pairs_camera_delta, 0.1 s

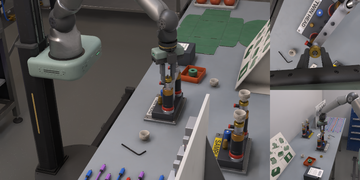R 123 -48 1685, 4 87 50, 93 -21 30, 28. Base. Camera 999, -4 -86 -50

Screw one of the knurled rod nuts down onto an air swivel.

position x=+0 y=+3 z=+2 rotation rx=+0.7 ry=+16.2 rz=+9.4 grip=-10 | base forward=+0 left=+0 turn_left=+0.0
